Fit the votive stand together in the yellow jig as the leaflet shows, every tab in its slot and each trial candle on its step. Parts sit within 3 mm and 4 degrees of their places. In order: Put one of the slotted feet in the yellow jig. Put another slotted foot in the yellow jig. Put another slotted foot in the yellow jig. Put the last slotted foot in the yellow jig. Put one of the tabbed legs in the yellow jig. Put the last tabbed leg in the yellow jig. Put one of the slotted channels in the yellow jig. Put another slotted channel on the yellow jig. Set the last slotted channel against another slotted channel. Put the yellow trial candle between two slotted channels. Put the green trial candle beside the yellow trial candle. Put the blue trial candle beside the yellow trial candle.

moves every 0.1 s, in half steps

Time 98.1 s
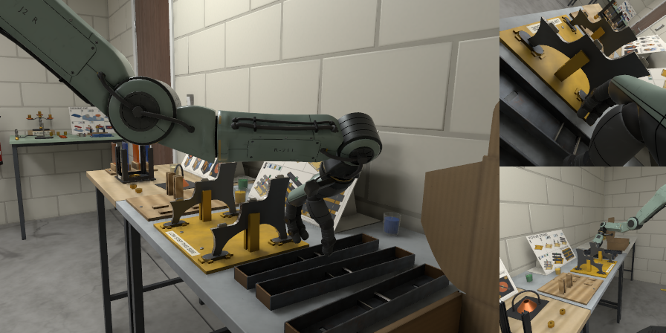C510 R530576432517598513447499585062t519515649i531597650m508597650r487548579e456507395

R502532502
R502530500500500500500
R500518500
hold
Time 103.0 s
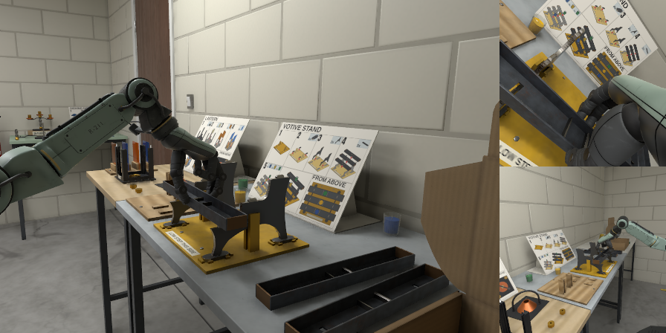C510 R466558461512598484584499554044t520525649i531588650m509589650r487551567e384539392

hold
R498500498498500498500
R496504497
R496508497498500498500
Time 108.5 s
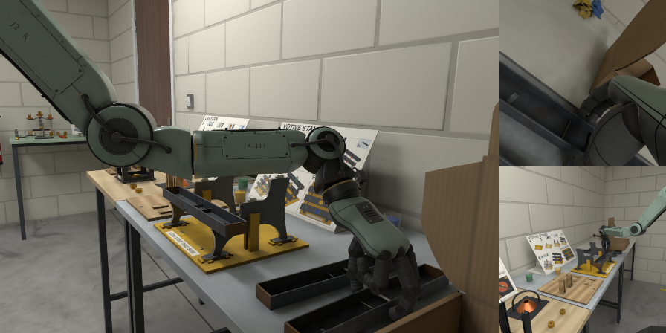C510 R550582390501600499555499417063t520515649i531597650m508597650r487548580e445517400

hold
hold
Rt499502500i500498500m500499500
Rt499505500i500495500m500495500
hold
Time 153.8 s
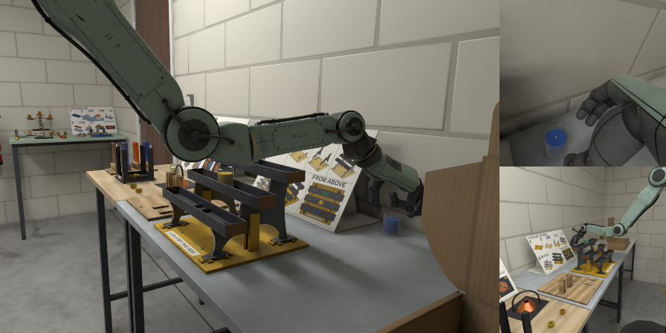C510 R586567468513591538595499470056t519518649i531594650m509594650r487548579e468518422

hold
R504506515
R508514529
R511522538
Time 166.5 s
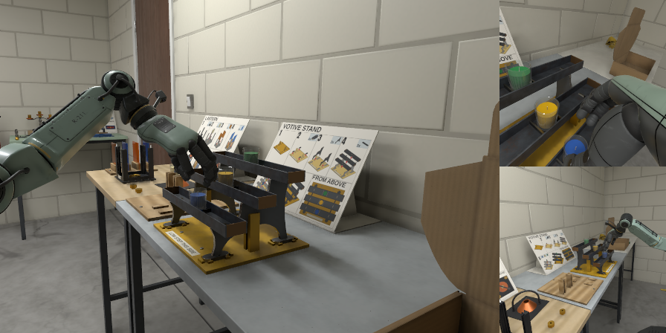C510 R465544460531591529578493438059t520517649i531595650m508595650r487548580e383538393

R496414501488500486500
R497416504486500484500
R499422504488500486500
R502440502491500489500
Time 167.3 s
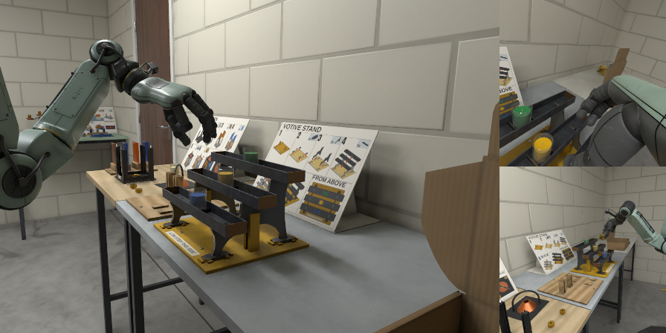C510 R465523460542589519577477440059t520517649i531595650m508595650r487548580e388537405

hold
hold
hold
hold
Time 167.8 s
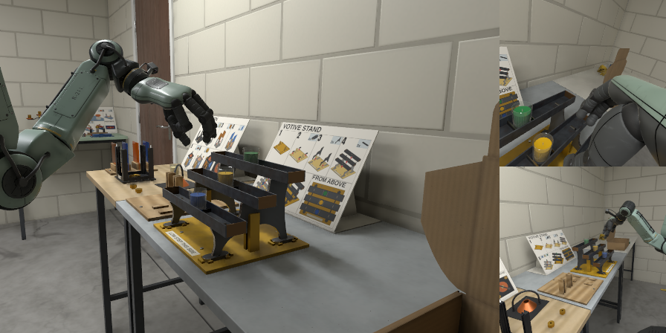C510 R465523460542589519577477440059t520517649i531595650m508595650r487548580e388537405

done
